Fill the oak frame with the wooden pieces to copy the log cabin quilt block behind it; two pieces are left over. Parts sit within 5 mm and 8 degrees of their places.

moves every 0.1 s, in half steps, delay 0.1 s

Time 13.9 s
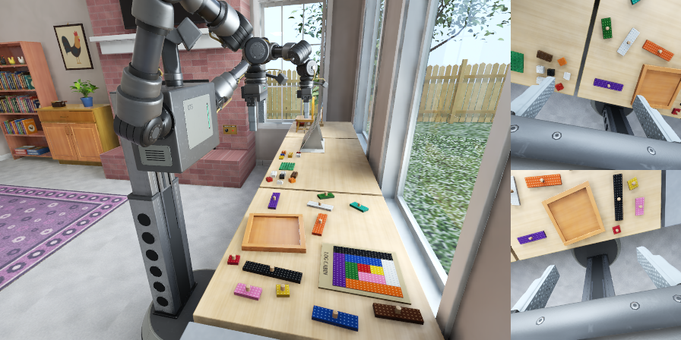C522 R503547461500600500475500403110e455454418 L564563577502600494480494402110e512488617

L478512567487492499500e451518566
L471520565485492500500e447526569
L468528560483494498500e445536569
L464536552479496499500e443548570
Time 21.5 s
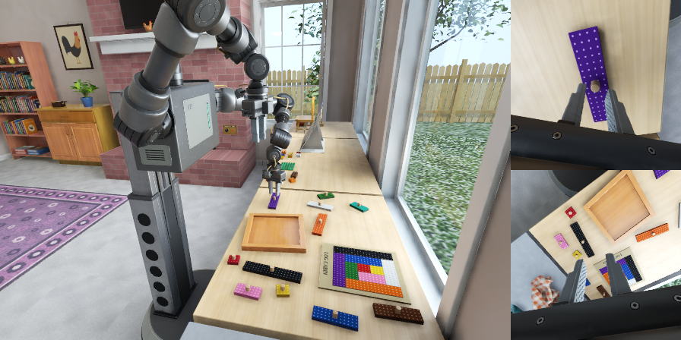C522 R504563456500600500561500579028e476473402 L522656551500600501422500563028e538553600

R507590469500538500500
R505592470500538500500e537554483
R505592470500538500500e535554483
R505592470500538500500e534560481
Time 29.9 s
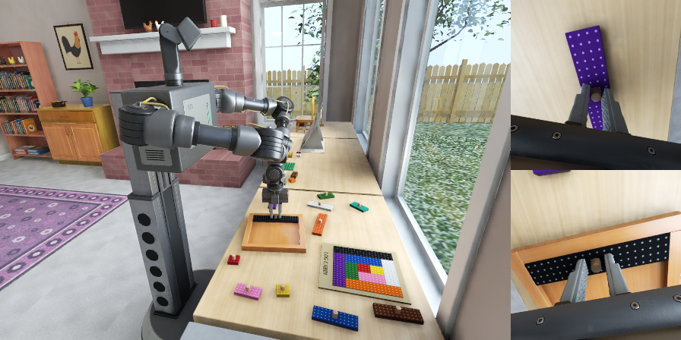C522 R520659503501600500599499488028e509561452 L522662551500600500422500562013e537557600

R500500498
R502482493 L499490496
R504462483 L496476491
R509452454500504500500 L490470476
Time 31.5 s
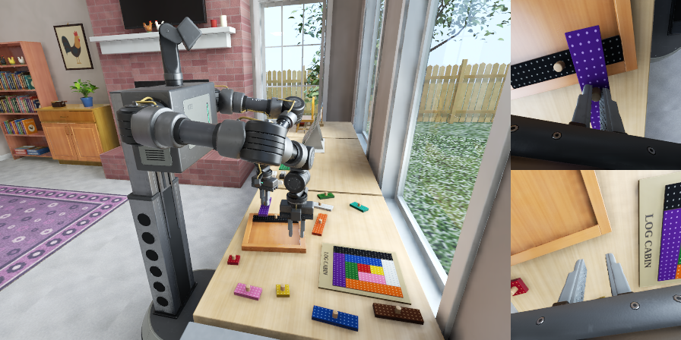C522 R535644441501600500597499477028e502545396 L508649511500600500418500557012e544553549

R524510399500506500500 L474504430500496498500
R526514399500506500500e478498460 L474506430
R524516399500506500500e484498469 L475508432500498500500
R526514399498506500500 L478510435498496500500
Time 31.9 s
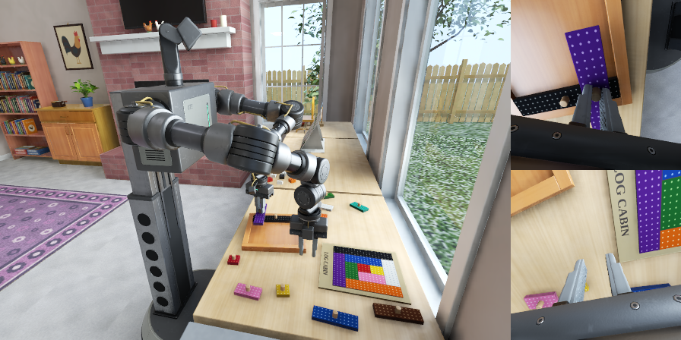C522 R540646418500600501596500472028e497545387 L502650495501600500417500555012e539555533

R526516397500506500500 L479514441
R522522400500506500500 L484516454500498500500e479508456
R523524403500506498500 L487518464e481508464
R521524412 L492518475e486510477
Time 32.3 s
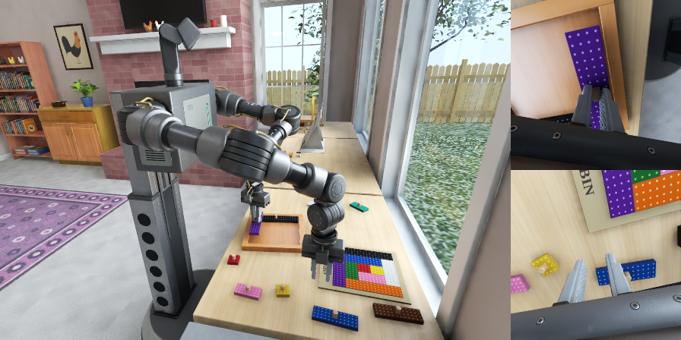C522 R546650396500600501595500468028e494548384 L498652483500600500415500553012e534558523

R519526427498504500500 L495518487e491512488
R514526449 Le497504497
R507524471 L500504500
R505514486
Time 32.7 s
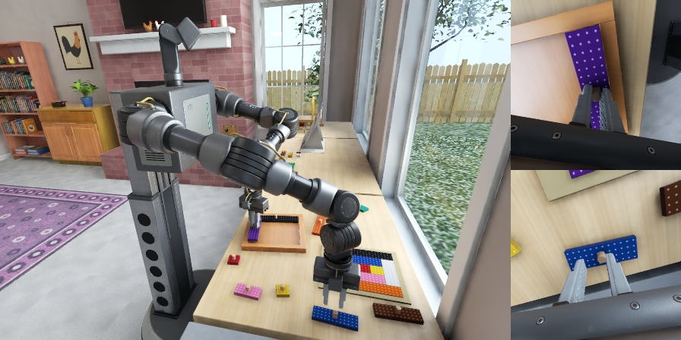C522 R549655381500600500594501466028e496554388 L497655481500600500415500553012e533559521

R501506496
hold
hold
hold
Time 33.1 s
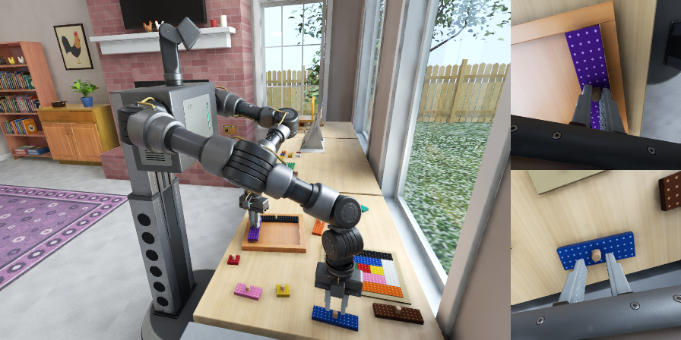C522 R549656380500600500594500466028e496555388 L497655481500600500416500553012e533560521

hold
L500502500500498500500
L500506500
L500508500
L500510500
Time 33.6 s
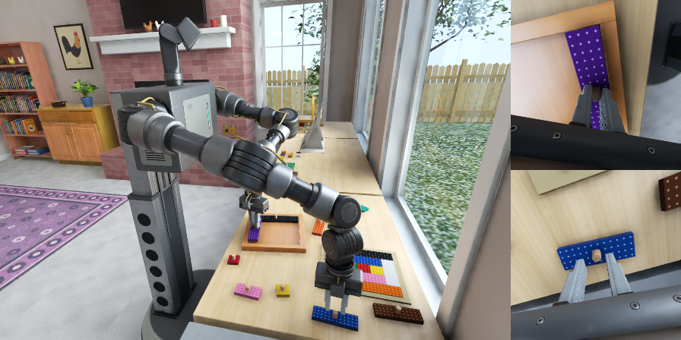C522 R549656380500600500594500466028e496555388 L497656481500600500415500553012e533560521

L498512500
L498512500
L498512500
L498514500
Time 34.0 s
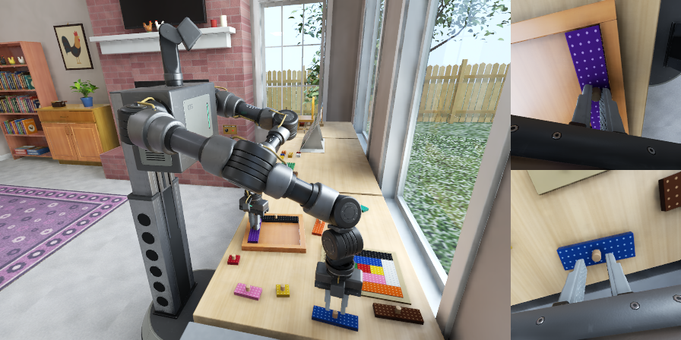C522 R549656380500600500594500466028e496555388 L497658481500600500415500553012e532562521

L498512500
hold
hold
L500502500
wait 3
L500502500500500500516
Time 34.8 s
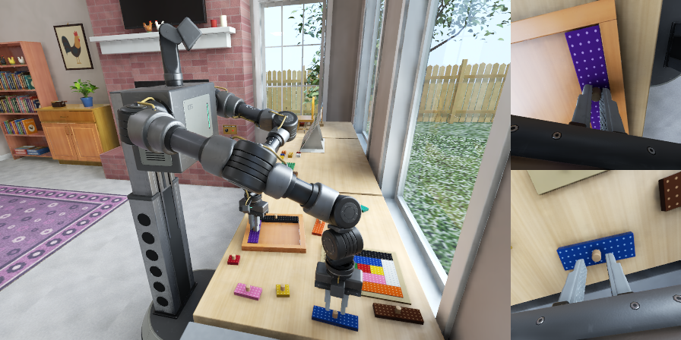C522 R549656380500600500594500466028e496555388 L496659481500600500415500553012e532563521

hold
hold
hold
L500496502
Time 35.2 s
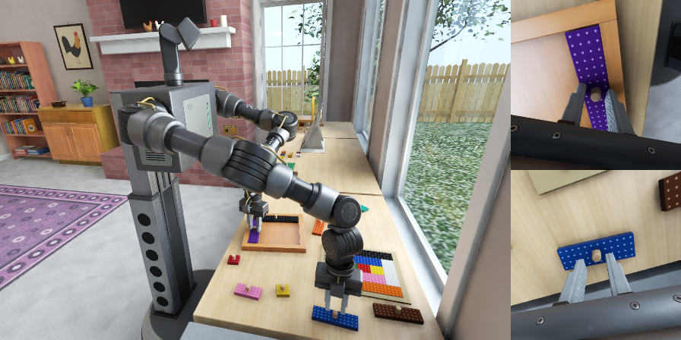C522 R549656380500600500594500466028e496555388 L496659481500600500415500553028e532563521

L505476503500496500500
L516456504500488500500
L533450506500476500500
L546454509500468500500e524454529
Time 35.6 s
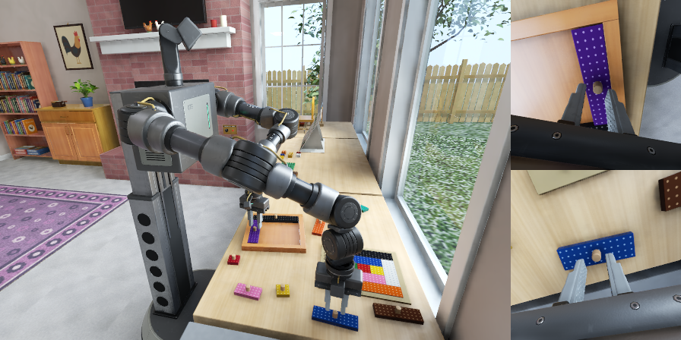C522 R549656380500600500594500466028e496555388 L499652481500600500412500547028e535557524

L552466510500464500500e520446524
L552478512500464500500e516456523
L552486512500464500500e516474531
L552490512500462500500
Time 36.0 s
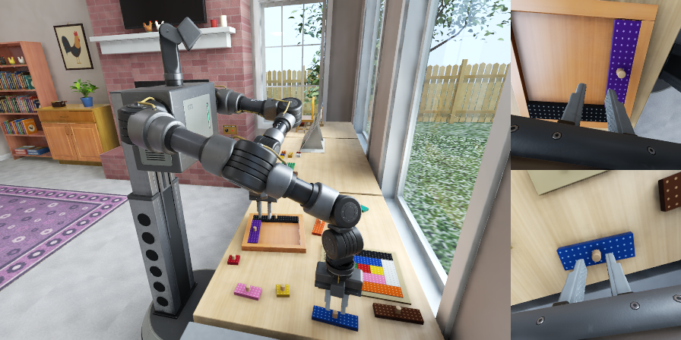C522 R549656380500600500594500466028e496555388 L510645483501600500402501522028e539548530

L554494509500462500500
L552498510500464500500
L552500512500464500500
L552502512500464500500
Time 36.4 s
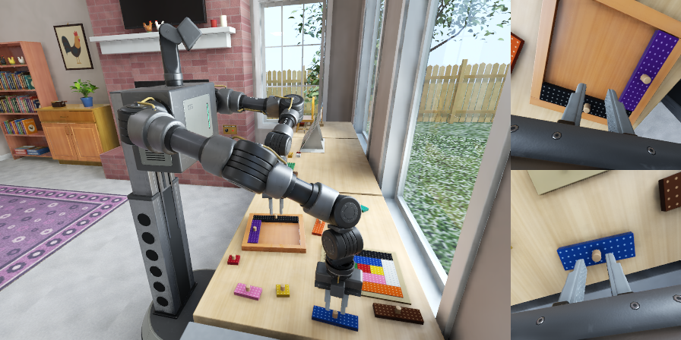C522 R549656380500600500594500466028e496555388 L522644486500600500400500494028e541548537

L552504510500464500500
L552506510500464500500
L552506512500462498500
L552508512500462498500
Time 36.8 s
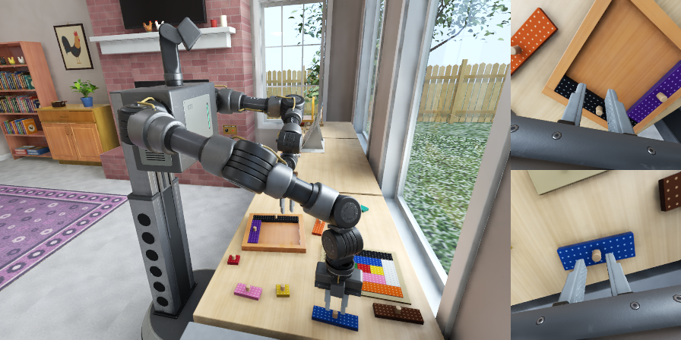C522 R549656380500600500594500466028e496555388 L533644488500600500406500466028e543549542

L552510512500464500500e503500514
L552510510500464500500
L554512509500464498500
L552514512500464500500
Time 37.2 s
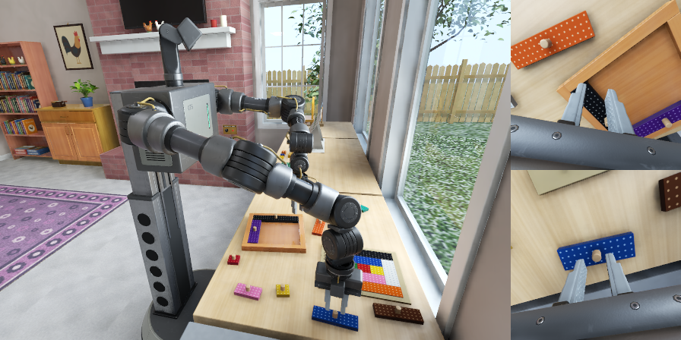C522 R549656380500600500594500466028e496555388 L545646490500600500419500441028e543550544

L552516512498462500500
L552516510500462498500
L552520510500464500500
L549522508500466500500
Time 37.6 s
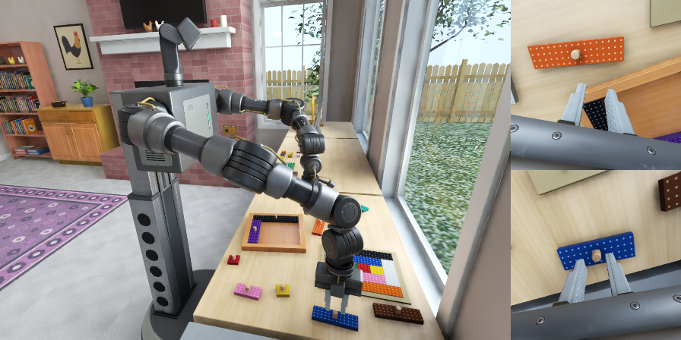C522 R549656380500600500594500466028e496555388 L557649492500600500439500421028e543554545

L544524510500470498500
L535524508500474498500
L524526506500482500500
L515522502500490500500
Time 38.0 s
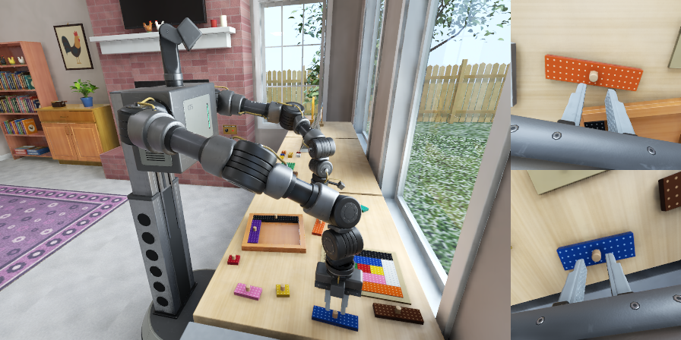C522 R549656380500600500594500466028e496555388 L565654494500600500457500409028e541558543

L506514500
hold
hold
L500514500
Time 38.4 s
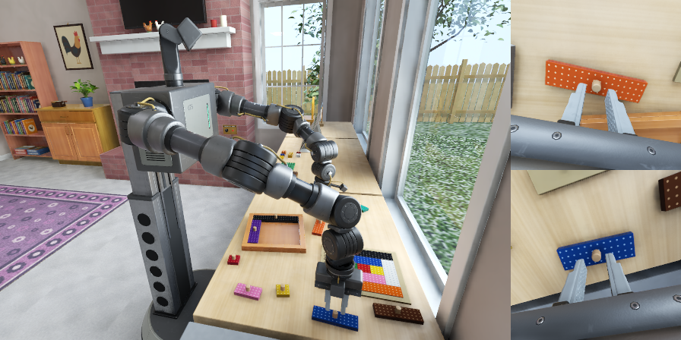C522 R549656380500600500594500466028e496555388 L567656494500600500460500408028e541559542

L500526500500498500500
L500530500
L500526500
L500516500
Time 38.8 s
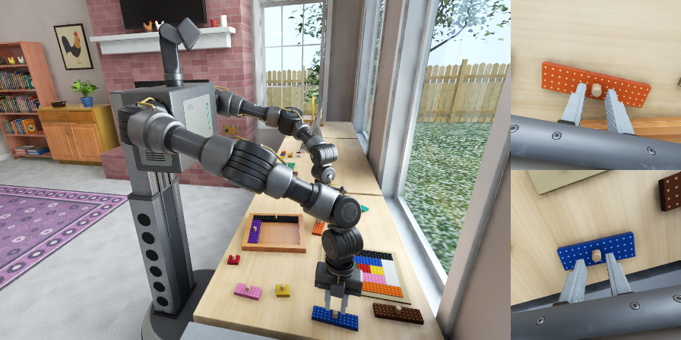C522 R549656380500600500594500466028e496555388 L567661494500600500461500408028e540563540

hold
hold
hold
L500502498500500498472
